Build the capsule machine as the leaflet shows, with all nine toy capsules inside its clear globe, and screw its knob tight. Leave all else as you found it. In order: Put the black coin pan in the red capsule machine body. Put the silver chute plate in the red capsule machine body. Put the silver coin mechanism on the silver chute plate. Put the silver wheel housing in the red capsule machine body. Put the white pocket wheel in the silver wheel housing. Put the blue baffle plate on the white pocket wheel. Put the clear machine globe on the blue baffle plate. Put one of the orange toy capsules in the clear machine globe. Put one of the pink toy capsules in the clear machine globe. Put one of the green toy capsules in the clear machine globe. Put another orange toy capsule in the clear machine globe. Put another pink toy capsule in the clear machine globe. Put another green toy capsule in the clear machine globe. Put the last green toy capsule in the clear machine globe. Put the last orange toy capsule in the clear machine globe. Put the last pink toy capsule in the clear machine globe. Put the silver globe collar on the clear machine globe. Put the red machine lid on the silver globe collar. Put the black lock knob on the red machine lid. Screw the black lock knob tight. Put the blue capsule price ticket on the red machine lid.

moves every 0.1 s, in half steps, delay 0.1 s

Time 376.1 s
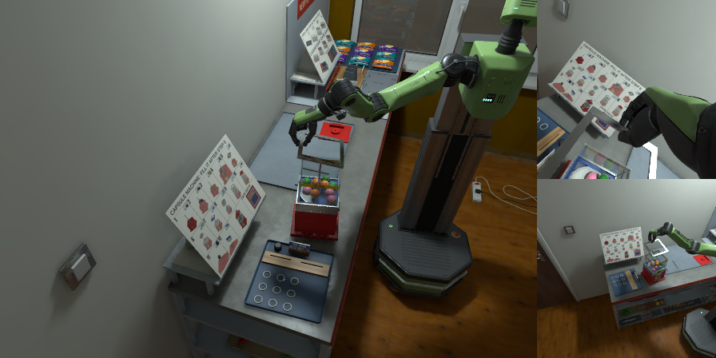C542 R523696514488599495402489514009t515534625i523557625m506557625r490543556e592692561

R500526500e500526500
R502542501e500542500
R502546501e500546500
R502544501e500546500
R502534501e500536500
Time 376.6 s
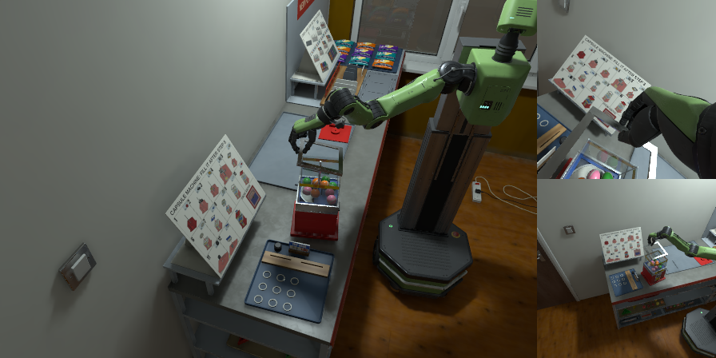C542 R523706514488599495402489514009t515534625i523557625m506557625r490543556e592703561

R502516501
Rt501523491
hold
hold
hold
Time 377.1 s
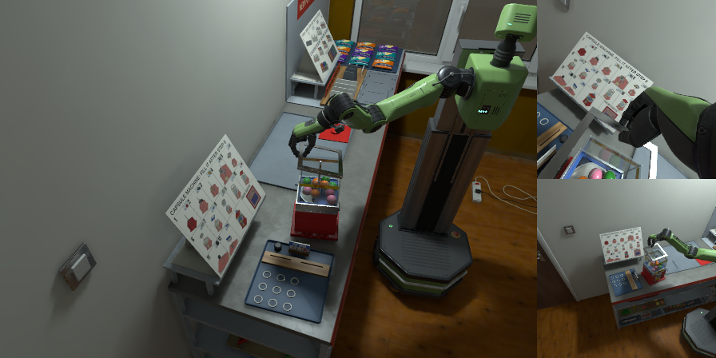C542 R523708514488599495402489514009t514534625i523557625m506558625r490543556e592705561

R502498513503502499500
R503494527507504499500
R504490530507504499500
R503492523505502498500
R503496511503502499500
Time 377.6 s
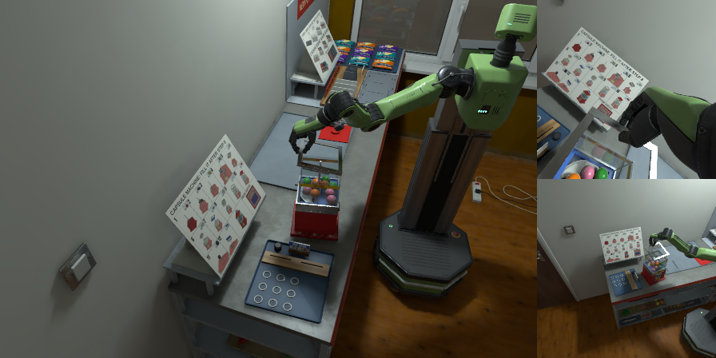C542 R524707519489599500402489516009t514534625i523557625m506558625r490543556e591705564

hold
R502500501
hold
hold
hold
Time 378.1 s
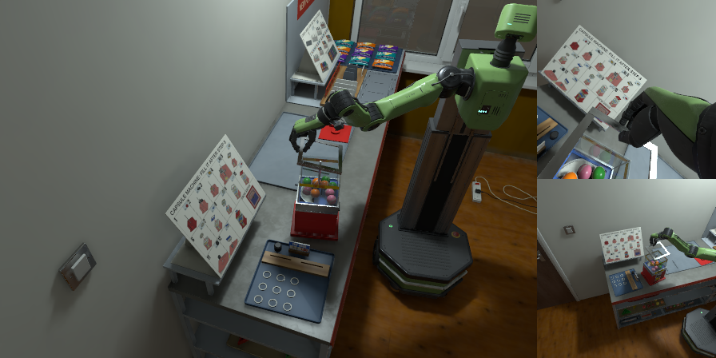C542 R524707520488599500402489516009t514534625i523557625m506558625r490543556e591705564

R500504500
R500516500e500518500
R502534501e500536500
R502544501e500548500
R500542500e500544500
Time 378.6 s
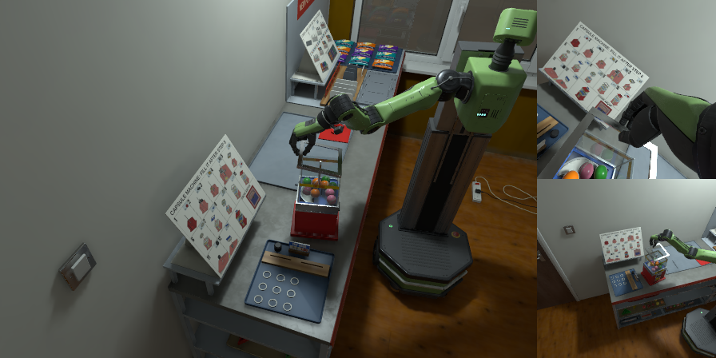C542 R524713520489599500402489516009t514534625i523557625m506558625r490543556e591711564

R502534501e500534500
R502518501t503523491
hold
hold
hold
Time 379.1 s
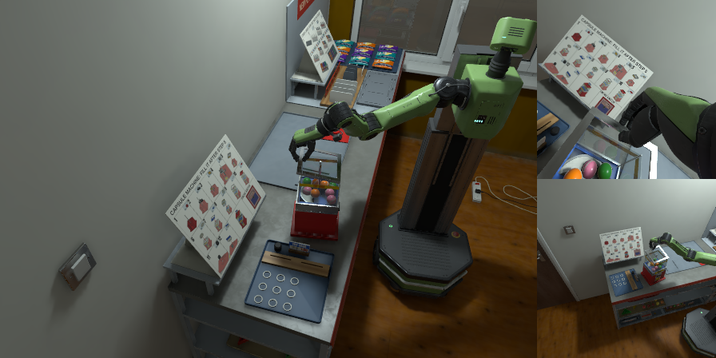C542 R524718520488599500402489516009t514534625i523557625m506558625r490543556e591716564

hold
R501502498
R503512499e500514500
R502526501e500528500
R502534501e500536500
R499526502e500528500
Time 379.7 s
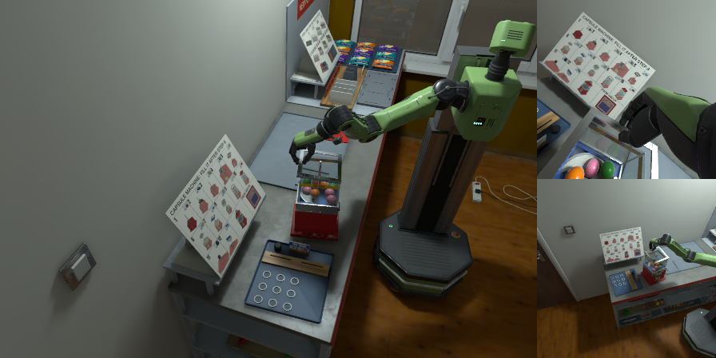C542 R524723520489599500402489516009t514535625i523558625m506558625r490543556e591720564

R500512500
R502500501t503521492i498489496m500490495
hold
hold
hold
R500502500t502519493i498490497m500492496
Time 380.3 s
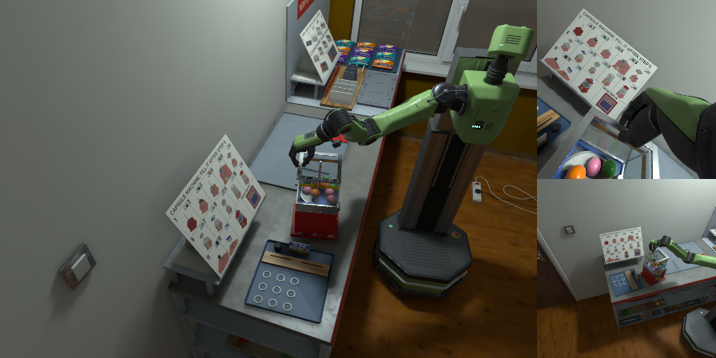C542 R524724520489599500402489516009t514535624i523558625m506559625r490543556e591722564

R500504500502498501500t502516495i499491498m500493497
R501506498t502514496i499492498m499494498
R500506500503498499500t502512497i499493498
R500506500t501511496
R501506498t501510497
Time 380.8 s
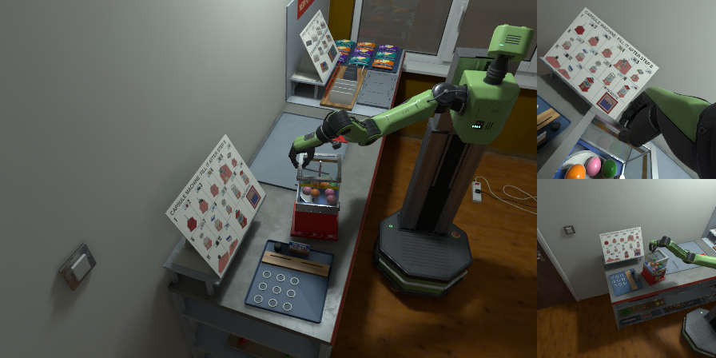C542 R524725520489599501402489515010t515535625i524559626m506559626r490543556e591723564

R503504495i499494498m500494497
R504504493t501509497
R505504491499500502500
R506504494m500495498
R505500498500500500500i499495498
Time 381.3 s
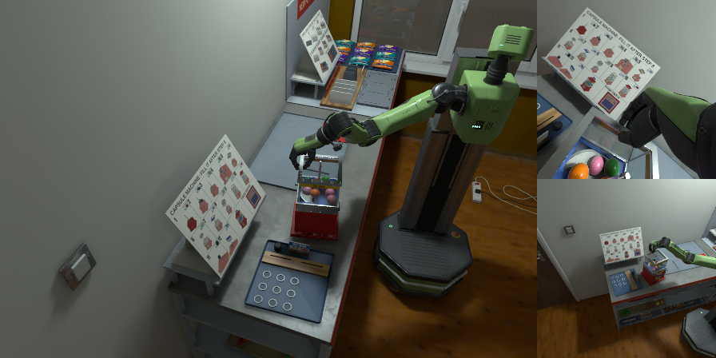C542 R524726519488599501402488515010t514534624i524558626m506559626r490543556e591724564

R503500502501500498500
R503500504503500499500t502509498
R503502506
R503502506503500499500r500499501
R501502503t501508498
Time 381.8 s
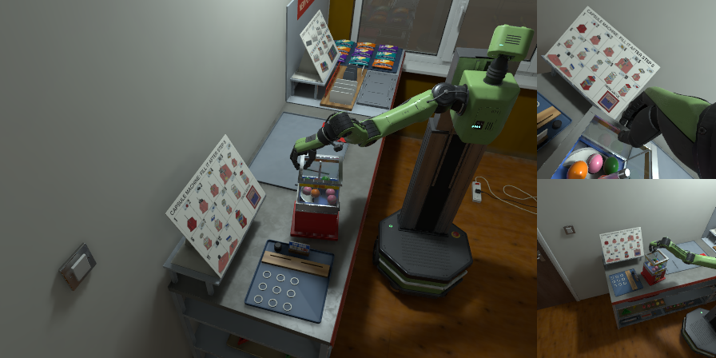C542 R525727520489599503402489515010t515534625i524559626m507559626r490543556e591724564

R498502499500500500500
hold
R497502496
R497502496498500499500
hold
